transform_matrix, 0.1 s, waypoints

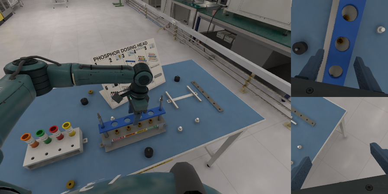R 433 -399 365, 49 -9 -87, -17 -99 0, 110. L 442 156 144, -12 17 -98, 82 57 0, 57. Base. Head 14 45. Camera 109 20 610, 69 17 -70, 24 -97 0
right matrix: 0.853 -0.171 0.494 0.433 -0.148 -0.985 -0.085 -0.399 0.501 0.000 -0.866 0.365; gripper: 0.110
left matrix: -0.561 0.819 -0.121 0.442 0.801 0.574 0.171 0.156 0.210 0.000 -0.978 0.144; gripper: 0.057
base: 0.000 0.000 0.000
head: 0.243 0.778

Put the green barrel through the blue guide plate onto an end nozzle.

right matrix: 0.853 -0.171 0.494 0.433 -0.148 -0.985 -0.085 -0.399 0.501 0.000 -0.865 0.365
left matrix: -0.488 0.866 -0.110 0.442 0.841 0.501 0.206 0.165 0.234 0.008 -0.972 0.163
head: 0.229 0.778
